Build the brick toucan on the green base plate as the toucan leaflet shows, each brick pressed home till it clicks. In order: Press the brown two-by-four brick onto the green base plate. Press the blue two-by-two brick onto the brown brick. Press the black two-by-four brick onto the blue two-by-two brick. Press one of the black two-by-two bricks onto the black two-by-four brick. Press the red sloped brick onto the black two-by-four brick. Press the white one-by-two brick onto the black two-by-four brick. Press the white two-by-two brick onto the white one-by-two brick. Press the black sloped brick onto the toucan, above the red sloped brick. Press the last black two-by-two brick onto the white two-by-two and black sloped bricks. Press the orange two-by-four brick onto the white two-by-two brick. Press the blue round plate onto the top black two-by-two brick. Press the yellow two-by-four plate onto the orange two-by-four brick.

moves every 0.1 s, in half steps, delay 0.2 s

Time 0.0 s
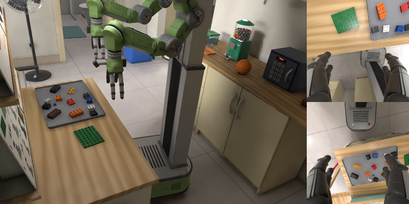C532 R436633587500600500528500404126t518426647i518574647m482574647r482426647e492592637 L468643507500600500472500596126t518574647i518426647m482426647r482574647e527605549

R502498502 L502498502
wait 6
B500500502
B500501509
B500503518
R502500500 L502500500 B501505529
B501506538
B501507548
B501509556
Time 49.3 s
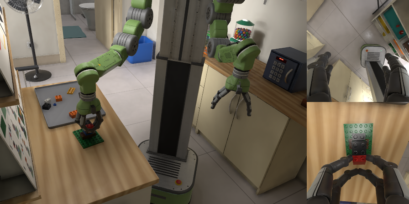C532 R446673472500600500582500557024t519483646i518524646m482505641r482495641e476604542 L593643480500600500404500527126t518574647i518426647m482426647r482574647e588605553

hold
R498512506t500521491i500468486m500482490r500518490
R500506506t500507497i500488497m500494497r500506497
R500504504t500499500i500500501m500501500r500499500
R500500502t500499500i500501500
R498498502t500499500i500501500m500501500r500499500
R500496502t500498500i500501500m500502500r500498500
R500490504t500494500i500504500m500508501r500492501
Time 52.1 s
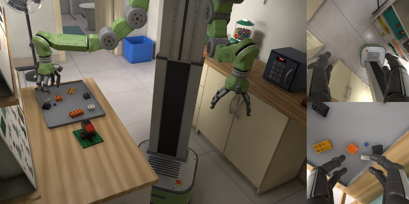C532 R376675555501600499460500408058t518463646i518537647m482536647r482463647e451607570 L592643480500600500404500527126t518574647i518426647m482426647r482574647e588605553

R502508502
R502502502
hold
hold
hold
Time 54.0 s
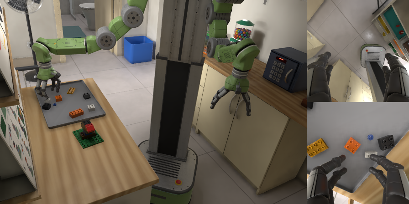C532 R375683556500600500456500410058t518463646i518537647m482536647r482463647e450608570 L592643480500600500404500527126t518574647i518426647m482426647r482574647e588605553

R504502506
R505502510
R503500520
R504500532
R504500538
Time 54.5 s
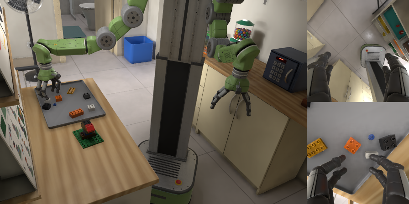C532 R375684557500600499456499410059t518463646i518538646m482536647r482463647e450608571 L592643480500600500404500527126t518574647i518426647m482426647r482574647e588605553

R504500536502500500500
R503500526
R505500516
R502496508i500498500
R502490504
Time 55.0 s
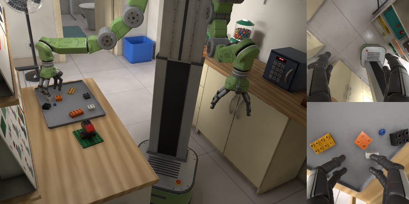C532 R376684564500600500456500410059t518463646i518538646m482536647r482463647e452609574 L592643480500600500404500527126t518574647i518426647m482426647r482574647e588605553

R500486498
R498484494
R493486484i500501500
R489488475
R486494469
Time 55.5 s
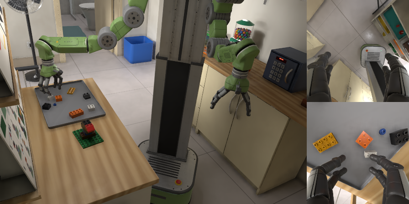C532 R376682564500600500456500410057t518463646i518536647m482536647r482463647e452609573 L592643480500600500404500527126t518574647i518426647m482426647r482574647e588605553

R486496469
R491498478
R495496488
R502498496
hold
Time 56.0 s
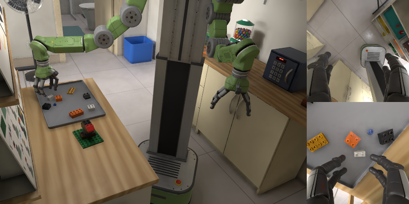C532 R372681557500600500456500410058t518463646i518537646m482536647r482463647e447606570 L592643480500600500404500527126t518574647i518426647m482426647r482574647e588605553

hold
hold
R502508502t500502500i500497500m500497500r500503500
R502516502t500505500i500495500m500495500r500505500
R502524504m500495500
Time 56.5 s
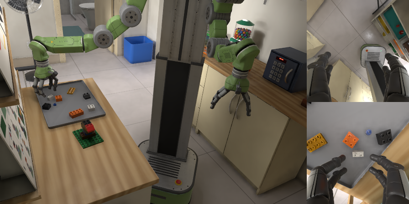C532 R372681556500600500456500410058t518463646i518537646m482536647r482463647e447606570 L592643480500600500404500527126t518574647i518426647m482426647r482574647e588605553

R502524504t500504500i500495500m500495500r500505500
R504522502498500500500t500504500i500495500m500495500r500505500
R502514502t500504500i500495500m500495500r500505500
R502506502t500504500i500495500m500495500r500505500
R502502502t500504500i500495500m500495500r500505500
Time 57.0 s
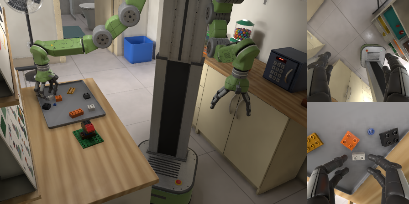C532 R372687557500600500456500410046t518469646i518531647m482530647r482469647e446606570 L592643480500600500404500527126t518574647i518426647m482426647r482574647e588605553

Rt500504500i500495500m500495500r500505500
Rt500504500i500495500m500495500r500505500
Rt500504500i500495500m500495500r500505500
Rt500504500i500495500m500495500r500505500
Rt500504500i500495500m500495500r500505500
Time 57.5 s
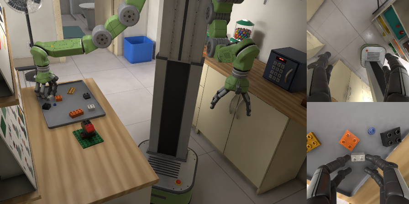C532 R372688557500600499456500410031t518476646i518523647m482522647r482477647e446606570 L592643480500600500404500527126t518574647i518426647m482426647r482574647e588605553

Rt500499500i500500499m500495500r500505500
Rt500501500i500498500m500499500r500501500
Rt500511496i500483494m500485494r500514494
Rt500523491i500469486m500472485r500528486
Rt500529486i500460478m500465478r500535479
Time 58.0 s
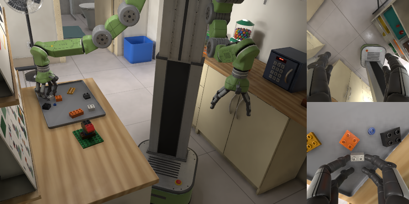C532 R372688557500600499456500410029t518477647i518522647m482516647r482483647e446606570 L592643480500600500404500527126t518574647i518426647m482426647r482574647e588605553

R502496500m500476485r500525485
R504486500t500529487i500460478m500476485r500525485
R510472495t500528487r500524485
R525446477500504500500
R546424454500510500500
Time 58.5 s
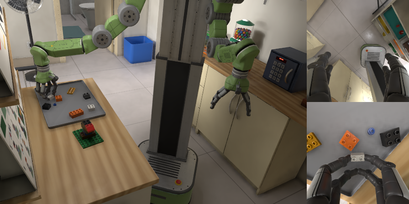C532 R372687557500600500456500410025t518480646i518520646m482505641r482495641e447606570 L592643480500600500404500527126t518574647i518426647m482426647r482574647e588605553

R574424426500518500500
R597442403500524500500
R609464390500526498500
R610478386498526498500
R610486386498526498500
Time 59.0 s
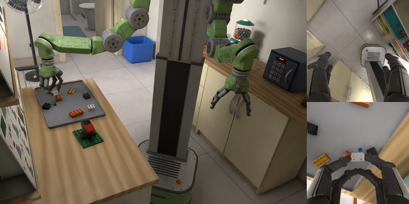C532 R388671539499600500444499417025t519480646i518520646m482505641r482495641e463611566 L592643480500600500404500527126t518574647i518426647m482426647r482574647e588605553

R612488384498526496500
R610488386498526496500
R610488386498526498500
R607488392498526498500
R595488403498524498500
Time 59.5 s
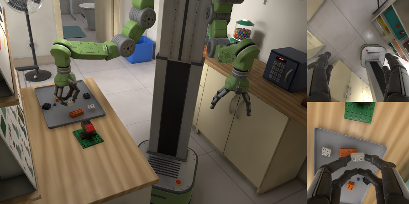C532 R413668513499600499428499430025t519480646i518520646m482505641r482495641e473613562 L592643480500600500404500527126t518574647i518426647m482426647r482574647e588605553

R570494428498516498500
R544502456498510498500
R521510481
R508514496
R502516500
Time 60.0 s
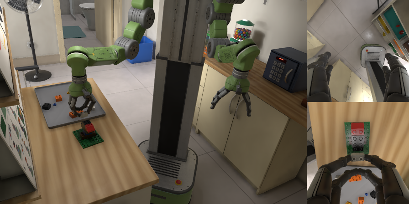C532 R434666491499600499418499443025t519480646i518520646m482505641r482495641e477613556 L592643480500600500404500527126t518574647i518426647m482426647r482574647e588605553

R500516502
R500512500
hold
R502500502
hold
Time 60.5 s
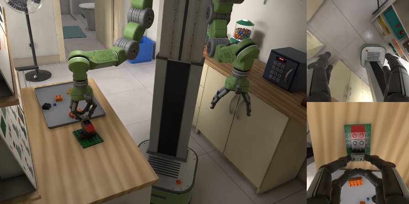C532 R434671490500600498417499444025t519480646i518520646m482505641r482495641e477614555 L592643480500600500404500527126t518574647i518426647m482426647r482574647e588605553

hold
hold
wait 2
R500500500
hold
R500500502
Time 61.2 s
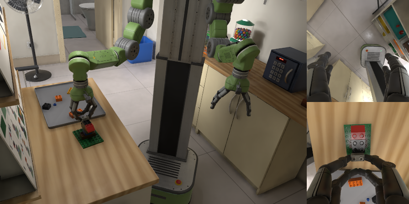C532 R434671490500600498417499444025t519480646i518520646m482505641r482495641e477614556 L592643480500600500404500527126t518574647i518426647m482426647r482574647e588605553

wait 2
R500498502
hold
R500498500
R500500498500500502500
hold
R500502500
hold
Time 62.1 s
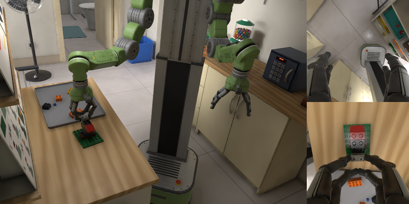C532 R434671490500600498417499444025t519480646i518520646m482505641r482495641e477614555 L592643480500600500404500527126t518574647i518426647m482426647r482574647e588605553

R500502502
R500504502
R500506502
R500506502
R502506502
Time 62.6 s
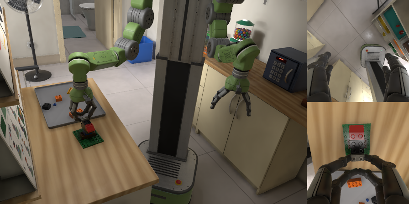C532 R434672490499600498417498444025t519480646i518520646m482505641r482495641e477614555 L592643480500600500404500527126t518574647i518426647m482426647r482574647e588605553

hold
hold
R500500502
R500496502
hold
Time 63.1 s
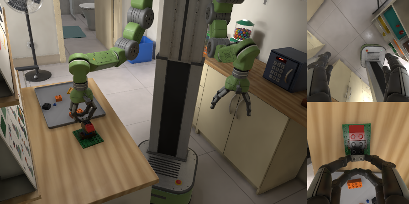C532 R434673490499600498417498444025t519480646i518520646m482505641r482495641e477614555 L592643480500600500404500527126t518574647i518426647m482426647r482574647e588605553

R502496500
R502500502
R502502502
hold
hold
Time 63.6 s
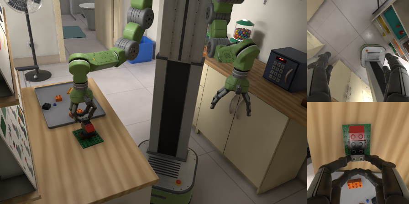C532 R434673490499600498417498444025t519480646i518520646m482505641r482495641e477614555 L592643480500600500404500527126t518574647i518426647m482426647r482574647e588605553

R500506502
R502510502
R502512502
R502512502
R502512502
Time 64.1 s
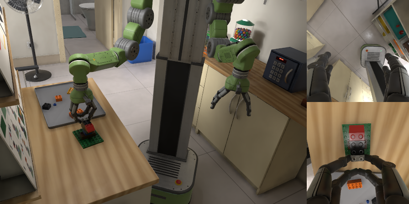C532 R434674490499600498417498444025t519480646i518520646m482505641r482495641e477615555 L592643480500600500404500527126t518574647i518426647m482426647r482574647e588605553

R502514502
hold
hold
R502508502t500521492i500468486m500481490r500519490
R502504502t500507498i500488497m500493497r500507497
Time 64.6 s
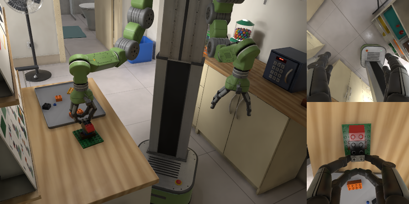C532 R434674490499600497417498444024t518480645i518520646m482505641r482495641e477615555 L592643480500600500404500527126t518574647i518426647m482426647r482574647e588605553

R500502502t500499500i500500501m500501500r500499500
R500498502t500499500i500501500
Rt500499500i500502500m500501500r500499500
R502496502t500499500m500502500r500498500
R500488504t500495500i500505500m500508501r500492501
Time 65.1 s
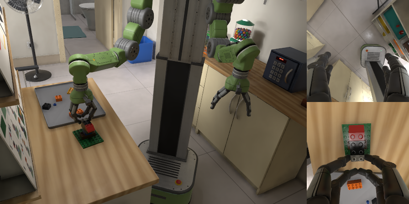C532 R434674490499600498417498444030t518477646i518523647m482507642r482493642e477615555 L592643480500600500404500527126t518574647i518426647m482426647r482574647e588605553

R501480510t500487500i500512499m500520503r500480503
R498472534500504500500t500485501i500514500m500525504r500475504
R497468566500508500500t500490500i500510500m500521503r500479503
R495484606502512500500t500497500m500513501r500487501
R495504634502514500500
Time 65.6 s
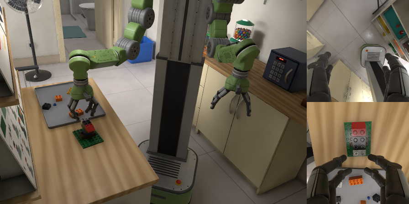C532 R434669494499600498416498445054t518464647i518534647m482527646r482473646e478615557 L592643480500600500404500527126t518574647i518426647m482426647r482574647e588605553

R496524652502516498500m500503500r500497500
R494534651502518500500
R495546630504516500500
R497548602504512500500
R499544562m500501500
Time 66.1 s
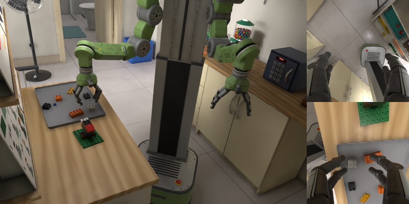C532 R432674531500600498409499458058t518463646i518537647m482536646r482464646e493618579 L592643480500600500404500527126t518574647i518426647m482426647r482574647e588605553

R499534528
R499522510502502502500
R500512504
R500504502
hold
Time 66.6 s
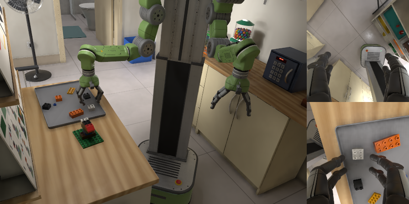C532 R432682540499600500408499461058t518463646i518537647m482537646r482464646e497619581 L592643480500600500404500527126t518574647i518426647m482426647r482574647e588605553

hold
R500506502t500505500i500495500m500495500r500505500
R500514500
R500522500t500505500i500495500
R500524500t500505500i500495500m500495500r500505500
R500520502t500505500i500495500r500505500
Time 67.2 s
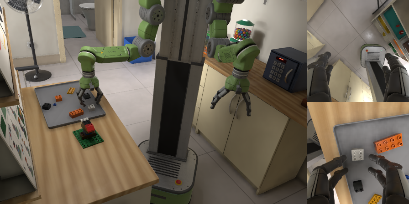C532 R432685539499600500408499461049t518467646i518533647m482533646r482468646e497619581 L592643480500600500404500527126t518574647i518426647m482426647r482574647e588605553

R500514502t500505500i500495500m500496500
Rt500505500i500495500m500496500r500505500
Rt500505500i500495500m500496500r500505500
Rt500505500i500495500m500496500
Rt500505500i500495500m500496500r500504500
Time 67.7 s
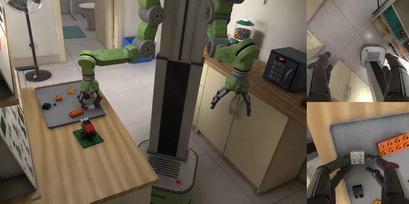C532 R432688540499600500408499461036t518474646i518527647m482528646r482474646e497620581 L592643480500600500404500527126t518574647i518426647m482426647r482574647e588605553

Rt500504500i500495500m500496500r500504500
Rt500499500i500499499m500496500r500504500
Rt500499500i500500499m500494500r500504500
Rm500496500r500504500
Rm500496500r500504500
